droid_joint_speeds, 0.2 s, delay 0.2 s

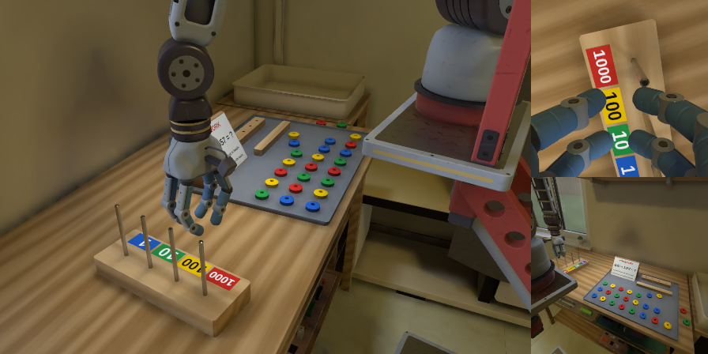R joints -50 47 116 4 17 -35, 470 372 179, -2 1 -100, 16 99 0, 19, tips 18 -17 146, 18 18 147, -18 14 146, -18 -13 146. Torso joints 578. Base. Camera 58 801 587, 48 -73 -49, -83 -55 1

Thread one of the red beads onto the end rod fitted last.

[0.43, -0.01, 0.38, 0.13, -0.36, -0.57, 0.71, 0.000, 0.000, 0.000, 0.000, 0.000, 0.000, 0.000, 0.000, 0.000, 0.000, 0.000, 0.000, 0.000, 0.000, 0.000, 0.00]
